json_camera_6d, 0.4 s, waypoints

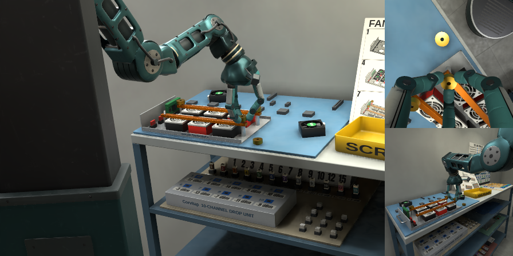R 132 -32 1466, 8 94 34, -98 2 18, 19, tips 0 -18 152, 16 9 152, -15 9 152. Base. Camera 1444, -11 -93 -35
{"arm": {"position": [0.132, -0.032, 1.466], "rotation": [-0.167, 0.348, -0.922, -0.983, 0.016, 0.184], "gripper": 0.019, "thumb": [0.000, -0.018, 0.152], "index": [0.016, 0.009, 0.152], "middle": [-0.015, 0.009, 0.152]}, "base": [0.000, 0.000, 0.000]}

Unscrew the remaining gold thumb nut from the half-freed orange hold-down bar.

{"arm": {"position": [0.132, -0.033, 1.466], "rotation": [0.529, 0.241, -0.814, -0.843, 0.264, -0.469], "gripper": 0.005, "thumb": [0.000, -0.004, 0.146], "index": [0.002, 0.000, 0.144], "middle": [0.000, 0.000, 0.143]}, "base": [0.000, 0.000, 0.000]}
